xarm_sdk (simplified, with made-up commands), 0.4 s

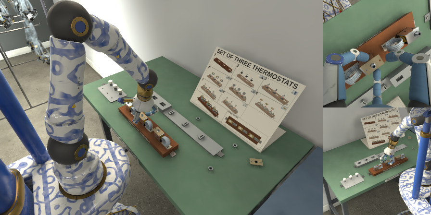R 356 196 906, -4 33 -94, 76 62 18, 40, tips 0 -28 133, 24 14 133, -25 14 133. Base. Camera 124 -490 1559, 34 68 -65, 89 -46 -2
arm.set_servo_cartesian([356.2, 195.6, 906.1, 168.9, -16.3, 132.3])
arm.set_gripper_position(238)
arm.move_thumb(0.0, -27.9, 133.0)
arm.move_index(23.7, 14.0, 132.6)
arm.move_middle(-24.6, 14.2, 133.1)
base.move(0.0, 0.0, 0.0)

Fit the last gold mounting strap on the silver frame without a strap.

arm.set_servo_cartesian([375.5, 169.9, 938.1, 171.5, -15.7, 123.3])
arm.set_gripper_position(247)
arm.move_thumb(0.0, -28.9, 133.0)
arm.move_index(24.6, 14.9, 132.5)
arm.move_middle(-24.1, 13.9, 133.0)
base.move(0.0, -0.1, 0.0)
